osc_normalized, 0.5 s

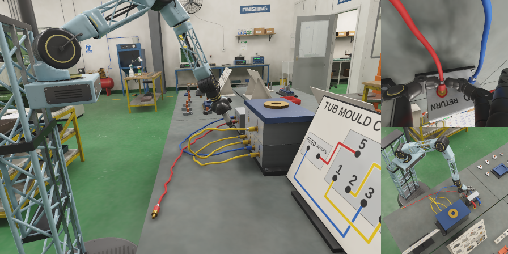R 832 194 64, 51 14 -85, 22 93 28, 11, tips 0 -23 158, 30 125 157, 0 10 160, -30 122 160. Camera 259 -1000 457, 26 92 -30, 96 -29 -5

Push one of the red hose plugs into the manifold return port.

[0.079, -0.029, 0.025, 0.000, 0.000, -0.001, 1.00, 0.000, 0.145, -0.091, 0.000, -0.063, 0.054, 0.000, -0.185, -0.163, 0.000, -0.078, 0.060]
